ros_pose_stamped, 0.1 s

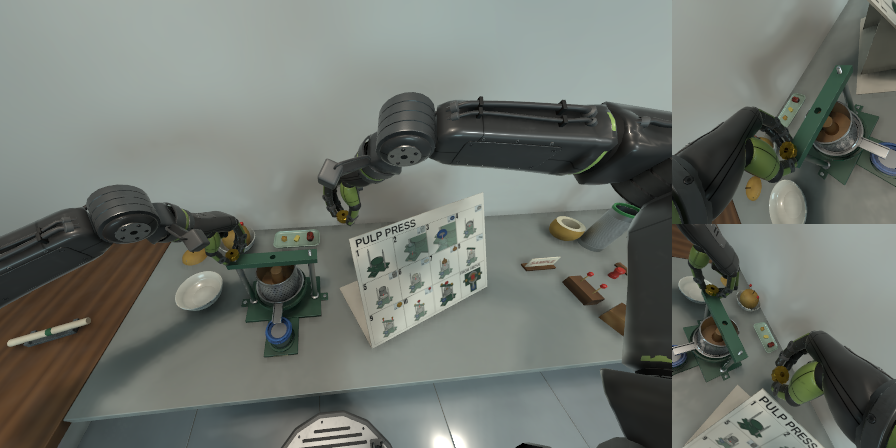R 453 -49 327, 2 -4 -100, 84 55 0, 23, tips 15 25 124, 24 63 125, 6 64 125, -10 43 56, -22 42 51. L 454 202 227, 2 0 -100, -87 50 -2, 22, tips 15 -25 124, 24 -63 125, 6 -62 126, -10 -43 56, -22 -42 51. Base. Camera 105 -6 624, 73 -6 -68, -8 -100 0
right_pose: {position: {x: 0.4526, y: -0.0491, z: 0.3267}, orientation: {x: 0.476, y: 0.879, z: -0.010, w: 0.019}}
right_gripper: {position: 0.0231}
right_thumb: {thumb_x: 0.0148, thumb_y: 0.0252, thumb_z: 0.1244}
right_index: {index_x: 0.0239, index_y: 0.0629, index_z: 0.1252}
right_middle: {middle_x: 0.0064, middle_y: 0.0637, middle_z: 0.1245}
right_ring: {ring_x: -0.0100, ring_y: 0.0434, ring_z: 0.0558}
right_little: {little_x: -0.0218, little_y: 0.0415, little_z: 0.0511}
left_pose: {position: {x: 0.4543, y: 0.2023, z: 0.2267}, orientation: {x: -0.501, y: 0.866, z: -0.005, w: 0.007}}
left_gripper: {position: 0.0222}
left_thumb: {thumb_x: 0.0155, thumb_y: -0.0253, thumb_z: 0.1243}
left_index: {index_x: 0.0237, index_y: -0.0626, index_z: 0.1251}
left_middle: {middle_x: 0.0057, middle_y: -0.0623, middle_z: 0.1256}
left_ring: {ring_x: -0.0100, ring_y: -0.0426, ring_z: 0.0560}
left_little: {little_x: -0.0218, little_y: -0.0419, little_z: 0.0509}
base: {forward: 0.0000, left: 0.0000, turn_left: 0.000}

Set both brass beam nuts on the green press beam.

right_pose: {position: {x: 0.4533, y: -0.0171, z: 0.3139}, orientation: {x: 0.550, y: 0.835, z: -0.011, w: 0.017}}
right_gripper: {position: 0.0081}
right_thumb: {thumb_x: 0.0148, thumb_y: 0.0344, thumb_z: 0.1224}
right_index: {index_x: 0.0233, index_y: 0.0598, index_z: 0.1243}
right_middle: {middle_x: 0.0055, middle_y: 0.0575, middle_z: 0.1222}
right_ring: {ring_x: -0.0104, ring_y: 0.0430, ring_z: 0.0556}
right_little: {little_x: -0.0212, little_y: 0.0408, little_z: 0.0514}
left_pose: {position: {x: 0.4545, y: 0.2025, z: 0.2252}, orientation: {x: -0.501, y: 0.865, z: -0.004, w: 0.007}}
left_gripper: {position: 0.0075}
left_thumb: {thumb_x: 0.0172, thumb_y: -0.0397, thumb_z: 0.1209}
left_index: {index_x: 0.0223, index_y: -0.0546, index_z: 0.1226}
left_middle: {middle_x: 0.0057, middle_y: -0.0578, middle_z: 0.1239}
left_ring: {ring_x: -0.0104, ring_y: -0.0421, ring_z: 0.0565}
left_little: {little_x: -0.0211, little_y: -0.0410, little_z: 0.0515}
base: {forward: 0.0000, left: -0.0002, turn_left: 0.000}
